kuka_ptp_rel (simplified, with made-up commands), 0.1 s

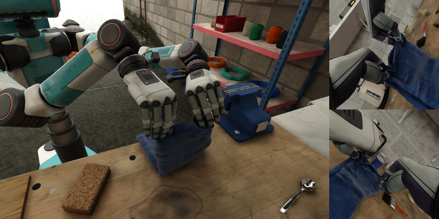R joints 86 5 -41 67 6 -93 43, 765 -82 311, 26 -15 -95, 92 -27 29, 0, tips 17 40 123, 21 55 121, 4 51 123, -12 48 120, -28 50 106. L joints 91 8 -42 34 94 -50 -73, 828 -2 307, 57 -34 -75, -21 82 -53, 0, tips 18 -40 123, 22 -54 121, 3 -47 123, -13 -47 119, -28 -50 106. Torso joints 275. Camera 915 -320 566, -43 69 -58, 84 54 2

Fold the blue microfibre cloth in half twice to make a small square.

R: PTP_REL {A1 -0.87, A2 -0.26, A3 -0.30, A4 1.90, A5 -0.49, A6 -2.14, A7 0.77}
L: PTP_REL {A1 -0.37, A2 0.97, A3 0.46, A4 0.68, A5 1.04, A6 -3.47, A7 -2.23}
